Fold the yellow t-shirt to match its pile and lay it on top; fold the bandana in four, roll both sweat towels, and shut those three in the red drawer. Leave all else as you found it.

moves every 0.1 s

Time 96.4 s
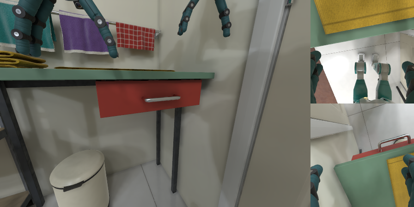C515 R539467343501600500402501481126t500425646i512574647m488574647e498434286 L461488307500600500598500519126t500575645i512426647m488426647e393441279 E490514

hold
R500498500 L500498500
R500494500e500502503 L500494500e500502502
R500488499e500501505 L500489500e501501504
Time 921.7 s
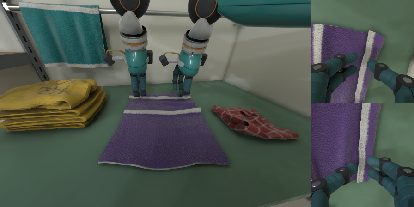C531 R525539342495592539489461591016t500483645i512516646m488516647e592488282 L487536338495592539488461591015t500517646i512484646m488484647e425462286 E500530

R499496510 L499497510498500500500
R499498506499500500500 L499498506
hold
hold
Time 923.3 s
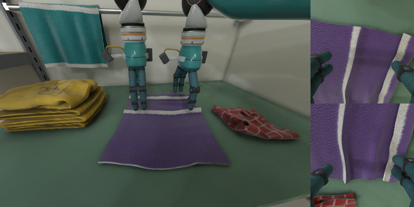C531 R526541330500600502488498599097t500443646i512556647m488556647e586486285 L489538326500600502487498599097t500557646i512443647m488443647e427465286 E500530

R500513494498500500500 L501513494498500500500
R501515497 L500515496
R501515499 L500515499499500500500
R500511500 L500512500
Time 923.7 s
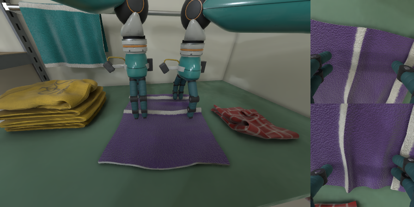C531 R526547329500600500488500599097t500442646i512556647m488556647e586489284 L489544324500600500487500599098t500558646i512443647m488443647e427469286 E500530

R500507500 L500509501
R500504500
Ri500501500
Rm500501500 L500500500
hold
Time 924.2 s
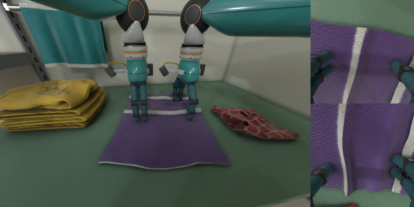C531 R526548329500600500488500599098t500442646i512557647m488556647e586490284 L489546324500600500487500599098t500558646i512443647m488443647e428470287 E500530

Rt500496500i500505500m500505500 L500500501t500504500i500496500m500496500
R500503503t500486499i500515500m500516499 L500500504t500510500i500488500m500488500
R499503506t500482499i500520499m500517499 L499500506t500508500
R499503508t500485498i500517498m500517497 L499500507t500507500
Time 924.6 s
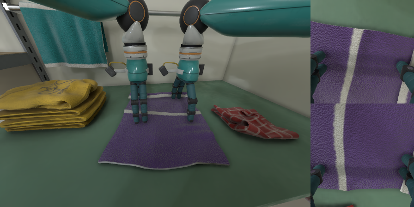C531 R526548330500600500488500599126t500427645i512574646m488572646e585489284 L488547326500600500487500599117t500566646i512432647m488432647e428470287 E500530

R499502507i500510498m500512498 L499500507t500505500
R500502504t500498500m500508498 L500500505t500503500
R500501502500500500500t500502500i500501499m500502499
Rt500503501i500498500m500499500
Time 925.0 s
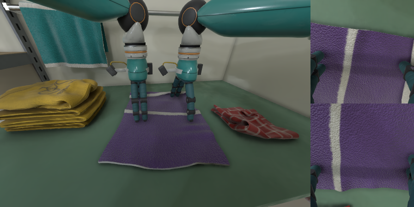C531 R526549332500600500488500599126t500424644i512580645m488581644e583489285 L488547328500600500487500599122t500570646i512431647m488431646e429471287 E500530

Rt500503502i500497501m500497501
Rt500503502i500496501m500496501
Ri500495502m500495502
Rt500504501i500495501m500495501
Ri500495501m500495501 L500500500
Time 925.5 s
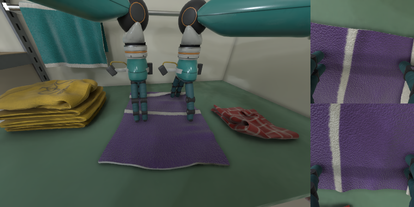C531 R526549332500600500488500599126t500425645i512576646m488577645e583489285 L488546328500600500487500599122t500570646i512431647m488431646e429471287 E500530

Rt500504501m500495501
Rt500503502i500497501
hold
R501501500t500506501i500493501m500493501 L500499500t500495500i500504500m500505500
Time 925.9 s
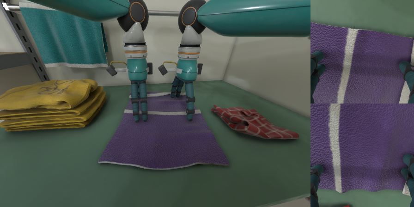C531 R526548332500600500488500599126t500426646i512573646m488573646e583489285 L488546327500600500487500599122t500570646i512431647m488431646e429471287 E500530

R501497500t500511500i500487501m500486501 L500494500t500488500i500512500m500512500
R501492500i500488500m500487500 L500488500t500489500m500512500
R500486501501500500500t500509499i500489500m500489500 L500484501501500500500t500492500i500511500m500512500e498487500
R500483501502500500500t500507499i500490499m500489499 L500483502502500500500t500495500i500511500m500512500
